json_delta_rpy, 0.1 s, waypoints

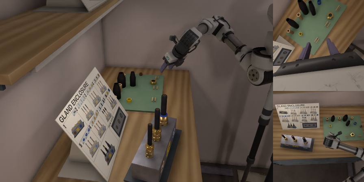R 692 15 214, 46 -35 -82, -62 -79 -1, 53. Base. Camera 563 1127 708, 22 -84 -49, -97 -24 -1

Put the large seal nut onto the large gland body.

{"arm": {"position": {"x": 12.2, "y": -48.5, "z": -10.0}, "rotation": {"roll": -0.6, "pitch": -0.4, "yaw": 0.0}}, "base": {"forward": -0.1, "left": 0.1, "turn_left": 0.0}}
